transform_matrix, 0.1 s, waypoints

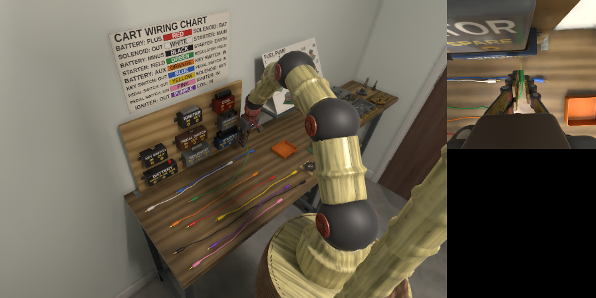R 624 -454 974, 19 -5 -98, -20 -98 1, 12. Camera 45 434 1833, 47 -59 -65, -78 -63 1
matrix: 0.960 -0.200 0.194 0.624 -0.195 -0.980 -0.046 -0.454 0.200 0.006 -0.980 0.974; gripper: 0.012

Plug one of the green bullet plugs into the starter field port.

matrix: 0.960 -0.201 0.194 0.627 -0.196 -0.980 -0.045 -0.455 0.199 0.006 -0.980 0.974; gripper: 0.007
